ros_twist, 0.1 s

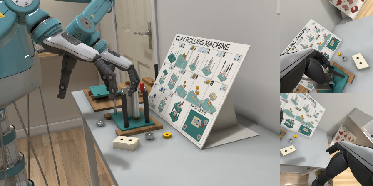R 439 -228 211, 0 0 -100, 100 0 0, 96, tips 15 -12 123, 21 106 124, 4 106 125. L 450 29 134, 1 4 -100, -98 -17 -1, 30, tips 15 -25 124, 24 -69 125, 6 -69 126. Base. Camera 679 -814 393, -20 94 -29, 98 18 -8

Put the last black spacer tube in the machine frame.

right_twist: {linear: {x: 0.000, y: 0.000, z: 0.000}, angular: {x: 0.00, y: 0.00, z: 0.00}}
right_gripper: {position: 0.096}
right_thumb: {thumb_x: 0.000, thumb_y: 0.000, thumb_z: 0.000}
right_index: {index_x: 0.000, index_y: 0.000, index_z: 0.000}
right_middle: {middle_x: 0.000, middle_y: 0.000, middle_z: 0.000}
left_twist: {linear: {x: 0.003, y: 0.016, z: 0.212}, angular: {x: 0.00, y: 0.00, z: 0.00}}
left_gripper: {position: 0.030}
left_thumb: {thumb_x: 0.000, thumb_y: 0.000, thumb_z: 0.000}
left_index: {index_x: 0.000, index_y: 0.000, index_z: 0.000}
left_middle: {middle_x: 0.000, middle_y: 0.000, middle_z: 0.000}
cmd_vel: {linear: {x: 0.000, y: 0.000}, angular: {z: 0.00}}
